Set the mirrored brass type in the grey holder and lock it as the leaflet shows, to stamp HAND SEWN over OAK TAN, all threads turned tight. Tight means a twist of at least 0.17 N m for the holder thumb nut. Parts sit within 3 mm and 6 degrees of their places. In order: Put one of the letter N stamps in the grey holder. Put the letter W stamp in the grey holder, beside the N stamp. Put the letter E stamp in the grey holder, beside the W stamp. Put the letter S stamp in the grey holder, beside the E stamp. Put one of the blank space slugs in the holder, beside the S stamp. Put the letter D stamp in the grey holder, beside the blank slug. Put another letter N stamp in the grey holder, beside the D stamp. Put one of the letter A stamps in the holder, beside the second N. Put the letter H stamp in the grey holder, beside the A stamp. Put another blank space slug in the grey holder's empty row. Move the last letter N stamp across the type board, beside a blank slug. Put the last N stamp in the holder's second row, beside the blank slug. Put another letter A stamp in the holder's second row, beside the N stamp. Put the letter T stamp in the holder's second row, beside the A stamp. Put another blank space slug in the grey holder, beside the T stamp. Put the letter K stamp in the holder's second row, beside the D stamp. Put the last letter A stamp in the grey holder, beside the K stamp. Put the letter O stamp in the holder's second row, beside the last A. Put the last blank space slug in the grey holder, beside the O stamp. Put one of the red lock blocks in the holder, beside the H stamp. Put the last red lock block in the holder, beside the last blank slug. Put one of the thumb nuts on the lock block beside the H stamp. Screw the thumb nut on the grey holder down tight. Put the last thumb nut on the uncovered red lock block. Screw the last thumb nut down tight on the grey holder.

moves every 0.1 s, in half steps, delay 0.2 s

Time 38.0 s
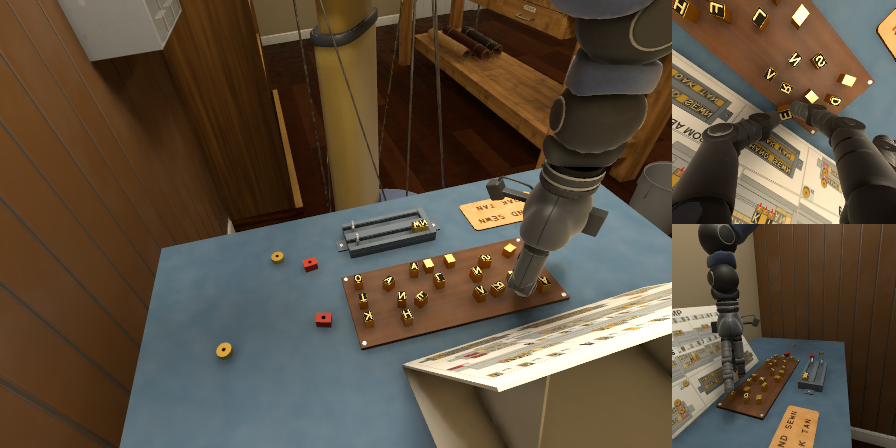C543 R561613333500600500568500574064t500484676i515517678m485625657e490445358

R506516503498510500500e539494491
R503520504e541492491
R502520504
R498520504
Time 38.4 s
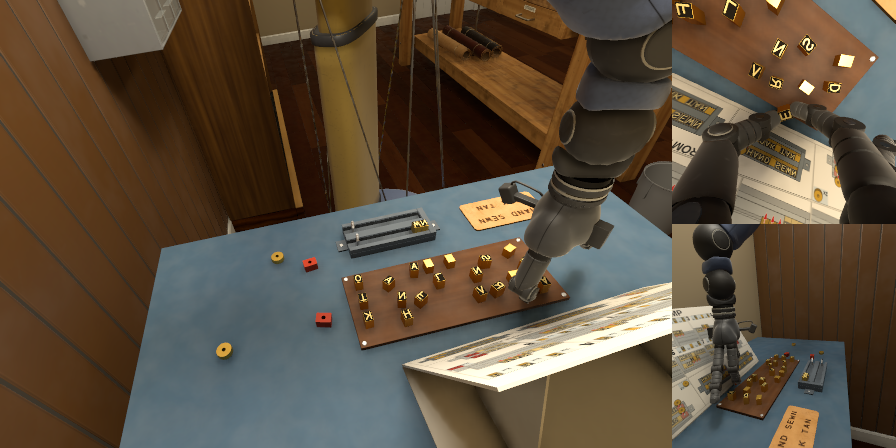C543 R564617333499600500577501564064t500485676i515517678m485625657e492450357

R498512502500500498500
R498506504
R498500504
hold
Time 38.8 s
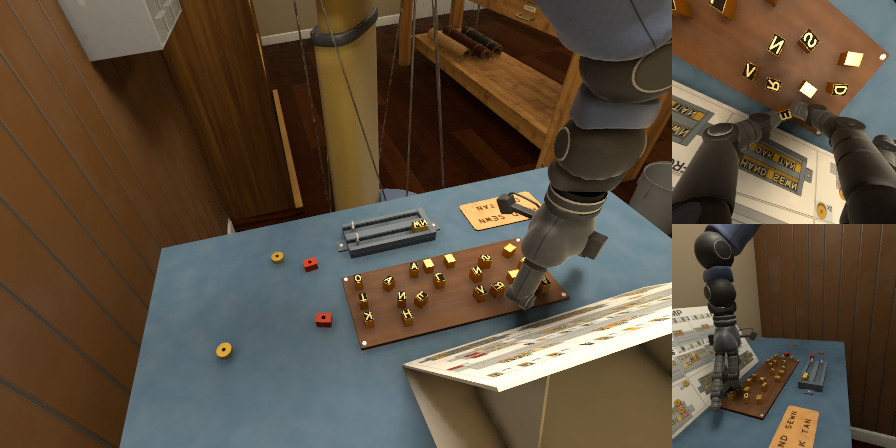C543 R564622333500600500577500564064t500484676i515517678m485625657e497450356

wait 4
R498494502
hold
hold
Rt500497500i500502500
Rt500489500i500504500
